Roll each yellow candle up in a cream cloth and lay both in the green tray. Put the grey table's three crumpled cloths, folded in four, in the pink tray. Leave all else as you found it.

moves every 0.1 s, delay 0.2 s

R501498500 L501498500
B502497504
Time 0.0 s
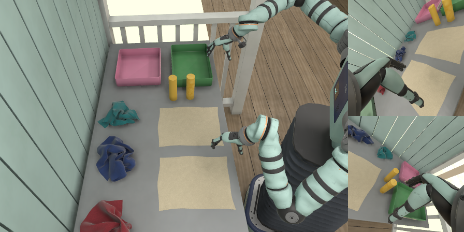C550 R551697501500600500406500534080t513490603i518589604m503590605e635644533 L549716389500600500594500466080t513510603i518411604m503410605e596724335

B509489513
B517480525
R499502505 B525471537
B532464546
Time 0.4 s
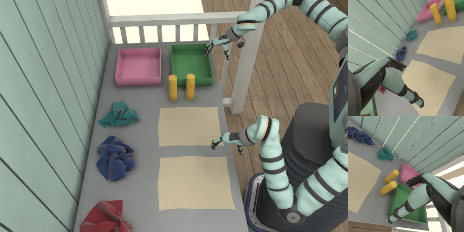C550 R545696500500600501405500530080t513490603i518589604m503590605e628645538 L548716388500600500595500470080t513510603i518411604m503410605e596724338

B537458553
B540455557
B541455558
L501499498 B538457555
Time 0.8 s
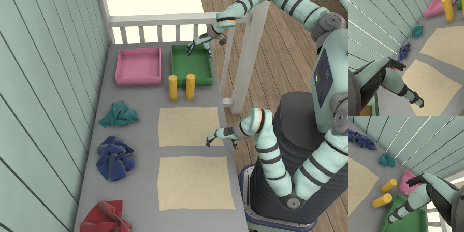C550 R522698504500600500401500515080t513490603i518589604m503590605e598645553 L543716394500600500599500485080t513510603i518411604m503410605e599724351

B534461549
B529467542
B522475532
B513484520
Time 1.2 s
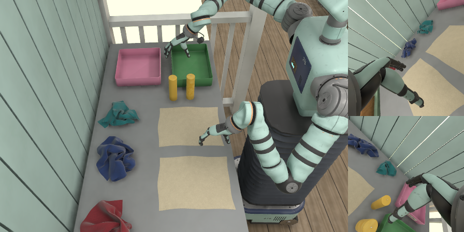C550 R500698503500600500400500499080t513490603i518589604m503590605e568644562 L537716397500600500600500501080t513510603i518411604m503410605e600724362

hold
hold
hold
hold
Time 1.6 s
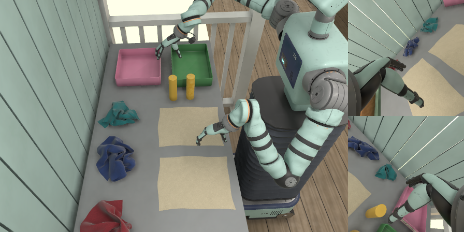C550 R495697501500600500400500496080t513490603i518589604m503590605e561644564 L536716397500600500600500504080t513510603i518411604m503410605e600724365

hold
hold
hold
hold
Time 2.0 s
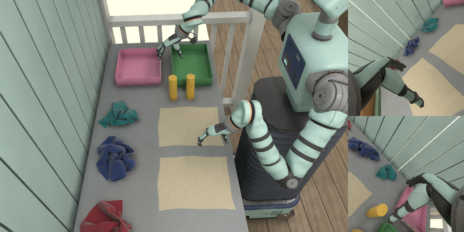C550 R495698501500600500400500496080t513490603i518589604m503590605e561645564 L536716397500600500600500504080t513510603i518411604m503410605e600724365

hold
hold
hold
R502501498498500499500
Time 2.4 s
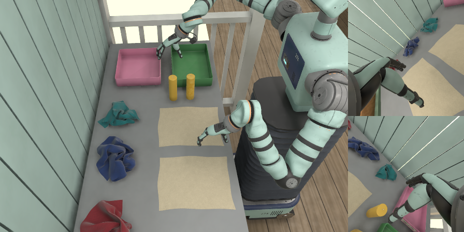C550 R496697501500600500400500496080t513490603i518589604m503590605e561644564 L536716397500600500600500504080t513510603i518411604m503410605e600724365

R506504492494502496500
R511507485488504493500
R517510478482505490500
R523512471476508485500e499515502
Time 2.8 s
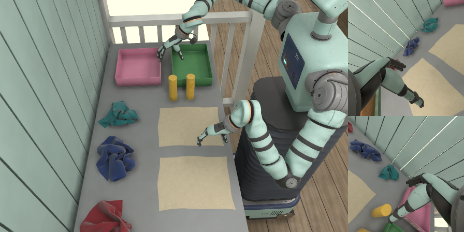C550 R498700497506599490400506499080t513490603i518589604m503590605e561647564 L536716397500600500600500504080t513510603i518411604m503410605e600724365

R527510465471511480500
R530505460466514476500
R532499458462517470500e502530505
R532490459459520464500e504531505
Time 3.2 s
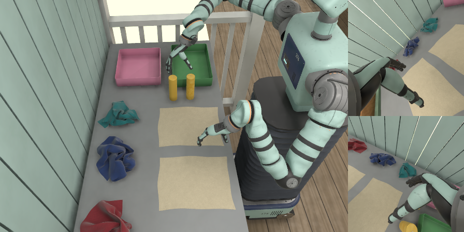C550 R510704480528581448407536506080t513490603i518589604m503590605e561656565 L536716397500600500600500504080t513510603i518411604m503410605e600724365

R528479463457524458500e507536506
R521470470455527451500e511540507
R512465481453528444500e515543507
R501462495453528437500e520545507
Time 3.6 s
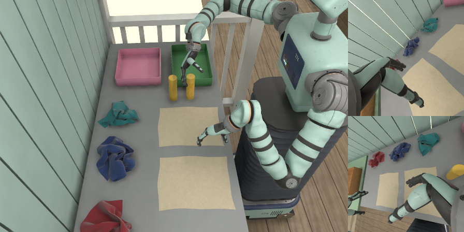C550 R521696464533521408440580497080t513490603i518589604m503590605e562666567 L536716397500600500600500504080t513510603i518411604m503410605e600724365

R489465510453527431500e524546507
R480475526452526427500e529546507
R474488540450523424500e535545507
R472502551448520423500e539543505
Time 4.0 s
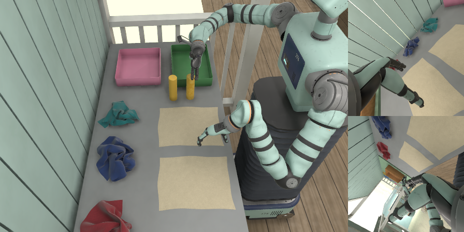C550 R517678465471450419519581444080t513490603i518589604m503590605e570684570 L536716397500600500600500504080t513510603i518411604m503410605e600724365

R476518557447518424500e543540504
R483532560446516425500e546537503
R493541560445514430500e548532501
R503546557444514435500e549527500
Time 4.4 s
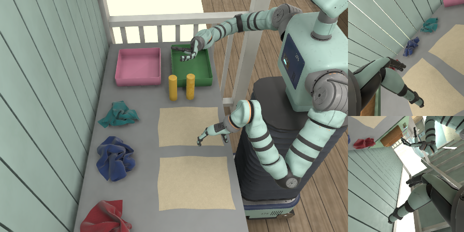C550 R502686493404499472526461412080t513490603i518589604m503590605e592704575 L536716397500600500600500504080t513510603i518411604m503410605e600724365

R513548551446514440500
R521546544449514446500
R527541538451514451500
R531535532455513456500
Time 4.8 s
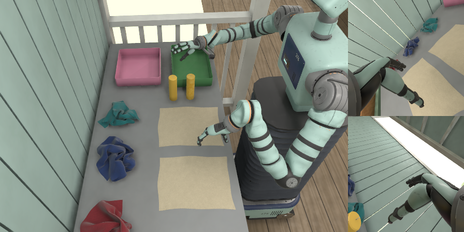C550 R507709516429560463448420471080t513490603i518589604m503590605e613713575 L536716397500600500600500504080t513510603i518411604m503410605e600724365

R531529526460512462500e538505497
R530523521466512468500e534505495
R528517516471510473500e529502496
R524512512476508478500e523500497
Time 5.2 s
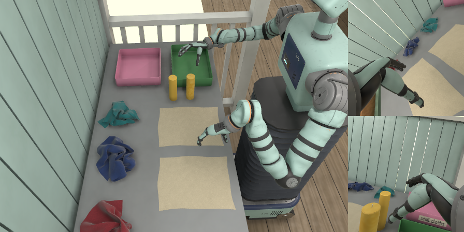C550 R520722526455563436412458520080t513490603i518589604m503590605e626714575 L536716397500600500600500504080t513510603i518411604m503410605e600724366

R518508509483507484500e517499498
R513505506489505489500e512499499
R508501502494502494500e506499499
R503499500
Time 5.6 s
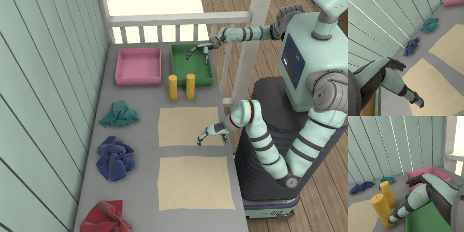C550 R529727531464552422408495539080t513490603i518589604m503590605e637714574 L536716397500600500600500504080t513510603i518411604m503410605e600724365

hold
R501499500500500500500
hold
R501499498t500503501i500497501m500497500
R499505494t500505501i500495501m500495500
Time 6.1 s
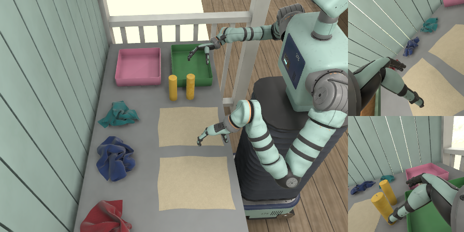C550 R530727531465550421408500540080t513490603i518589604m503590605e638714574 L536716397500600500600500504080t513510603i518411604m503410605e600724366

R496512489m500495500
R493518483t500505500i500496500m500495500
R492522480t500506501i500497501m500498500
R492521479t500516502i500490502m500495501
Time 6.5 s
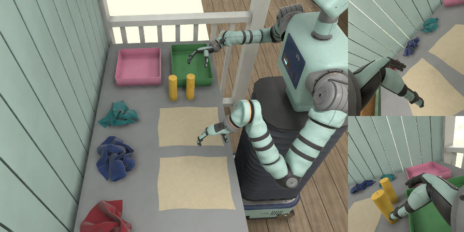C550 R529732528465550421408500540077t513494604i518584605m503585605e637717572 L536716397500600500600500504080t513510603i518411604m503410605e600724366

R492518480t499500500i500499500m500499500
R493515482t500496499
R494512483
R494510484
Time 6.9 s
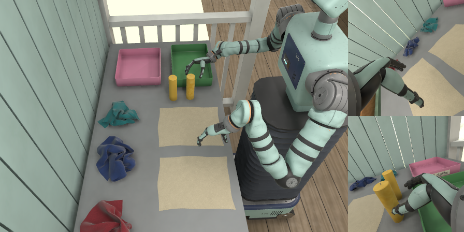C550 R524742518466550421408500540068t512500605i518580606m504582605e633726561 L536716397500600500600500504080t513510603i518411604m503410605e600724366

R494510484
R494508485
R495506487
R497503490
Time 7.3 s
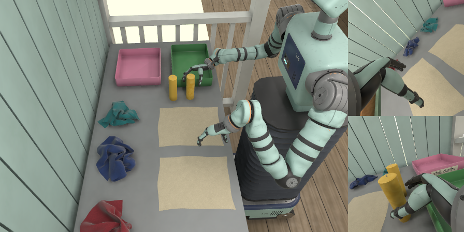C550 R521747511466550421408500540072t513497604i518581606m504582605e629730554 L536716397500600500600500504080t513510603i518411604m503410605e600724366

R498500493
hold
R501499500
hold
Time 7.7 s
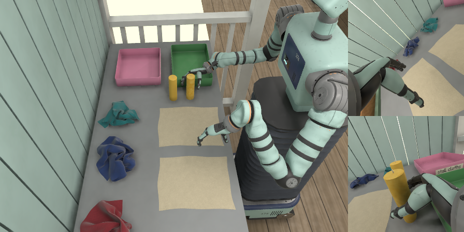C550 R520748508466550421408500540072t513497604i518581606m504582605e628732551 L536716397500600500600500504080t513510603i518411604m503410605e600724366

R501499500
hold
hold
R501498500
R502497500
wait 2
Rt500501500m500499500
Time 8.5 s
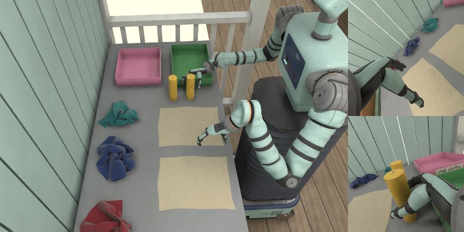C550 R520748508465550421408500540072t513497604i518581606m504582605e628732551 L536716397500600500600500504080t513510603i518411604m503410605e600724366

Rt500507500i500495500m500494500
Rt500512500i500489500m500488500
Rt500512500i500489500m500488500
Rt500512500i500490500m500488500
Rt500501500i500501500m500499500
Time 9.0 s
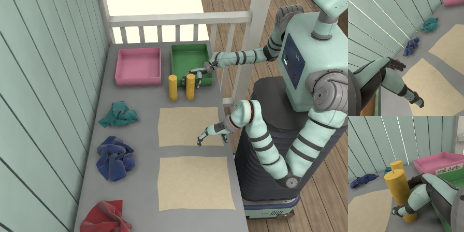C550 R520748508465550421408500540052t513507605i518572606m504572605e628732551 L536716397500600500600500504080t513510603i518411604m503410605e600724366

Rt500508499i500496499m500498499
Rt501517497i500489498m500494499
Rt502527494i500482497m500490498
Rt502523494i500485497m500491498
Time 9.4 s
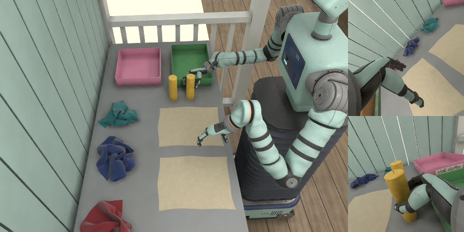C550 R520748508465550421408500540038t513516604i518566605m504567605e628732551 L536716397500600500600500504080t513510603i518411604m503410605e600724366

Rt502525493i499483497m500489498
Rt502524493
Rt501523494i499485497
Rt501520495i500487498m500491499
Rt501516496i500490498m500493498
Rt501512498i500493499m500495499
R501496500t500508498i500495499m501496499
R501492499t500507499i500497500
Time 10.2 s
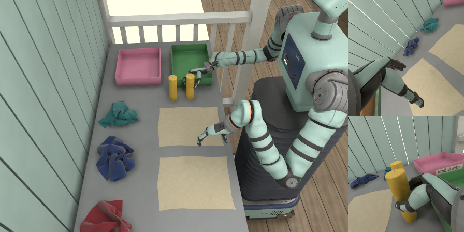C550 R520748508465550421408500540036t513516604i518564605m503565605e628732551 L536716397500600500600500504080t513510603i518411604m503410605e600724366

R502487498
R503484496t501511498i499494499
R503485494502499499500t502515498i499492499m500494499
R503489491506498498500t502515497
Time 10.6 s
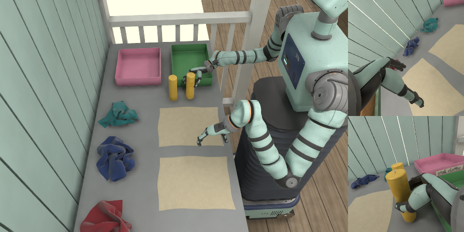C550 R520745507465550421408500540037t512515604i518565605m504565605e628732551 L536716397500600500600500504080t513510603i518411604m503410605e600724366

R502493487510497497500t502516497i500491499m500493499
R502494484512495496500t502515497
R502495481514495495500t502513498i500492499
R503495478515495495500t502512498i500493499m500494499
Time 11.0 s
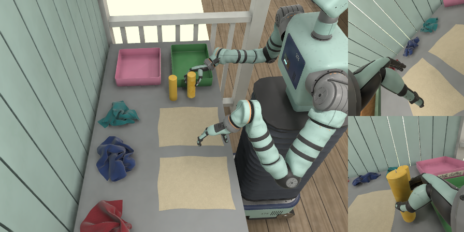C550 R521741502470560426407499536036t512516604i518564605m504565606e624733548 L536716397500600500600500504080t513510603i518411604m503410605e600724366

R503495477514495495500t501511498i500494499
R502496476514495495500t501510499i500495499m500495499
R502496477514495495500t501509499
R502496479514495496500t501508499m500496499
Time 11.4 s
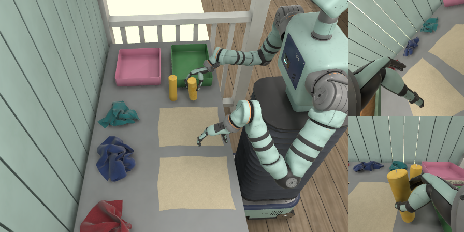C550 R523741493481577439404499529036t513515604i518564605m503565606e615734543 L536716397500600500600500504080t513510603i518411604m503410605e600724366

R501496480515495496500i499496500
R501497480515496497500
R501498481515496498500
R501499481515496498500e479497482
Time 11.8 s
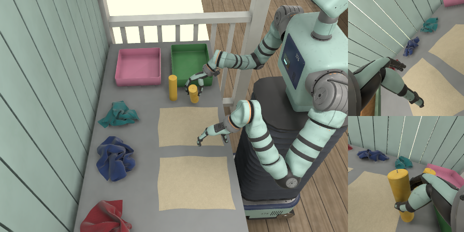C550 R523741484490590458402499522037t513515605i517565606m503565606e605735535 L536716397500600500600500504080t513510603i518411604m503410605e600724366

R501499481516496498500t500507499e475494487
R501500481516496498500i500496499e474492489
R501501481515496498500i500497499e474491489
R501502482515497498500t500506499e475490487
